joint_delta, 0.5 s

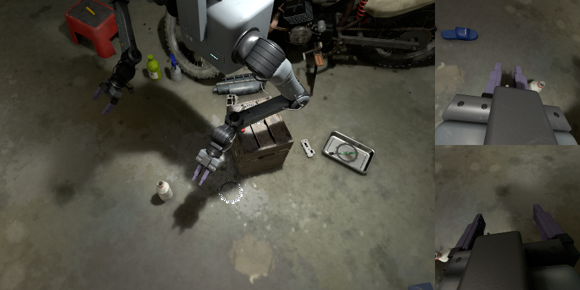R joints 16 67 -71 120 37 -52 60, 456 -331 440, 81 -14 -58, -17 -99 0, 94. L joints -35 15 -16 129 30 -38 2, 387 263 439, 81 14 -58, 17 -99 0, 25. Torso joints 24. Base. Camera 630 618 1613, -31 -32 -90, -71 71 0

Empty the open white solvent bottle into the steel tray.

R497499497503510499492500 L493503501503499502503500 B604450431
